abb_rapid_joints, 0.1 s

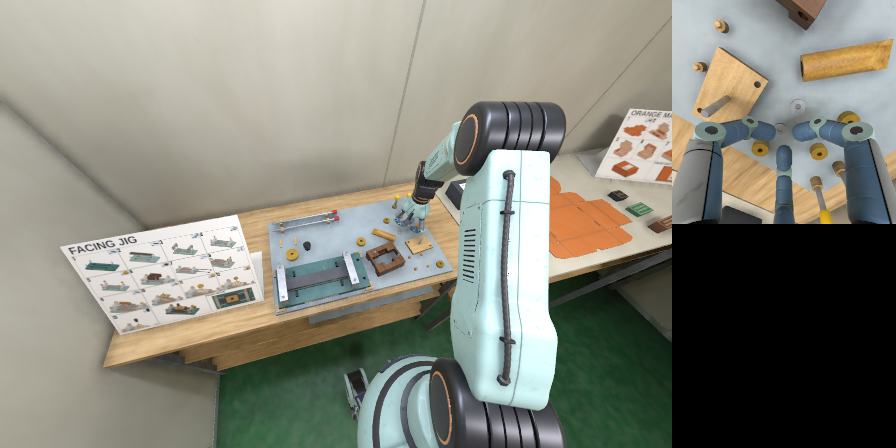R joints 22 43 94 5 37 -38, 484 -204 48, 0 1 -100, 98 20 0, 21, tips 0 -19 132, 16 9 133, -16 10 133. Torso joints 290. Base. Camera 44 192 734, 59 -15 -79, -24 -97 0
MoveAbsJ [22.2,42.7,94.2,5.1,36.9,-37.6], vmax, fine, tool0;
g_MoveTo 21.3;
Set_thumb [0.0,-18.7,132.3];
Set_index [16.0,9.5,132.5];
Set_middle [-16.0,9.6,132.5];
Set_torso [290.2];
Set_base [0.0,0.0,0.0];

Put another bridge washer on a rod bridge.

MoveAbsJ [23.0,44.2,92.7,4.8,36.5,-38.2], vmax, fine, tool0;
g_MoveTo 21.4;
Set_index [15.4,8.9,132.5];
Set_middle [-15.6,9.9,132.5];
Set_base [-0.1,0.1,0.0];
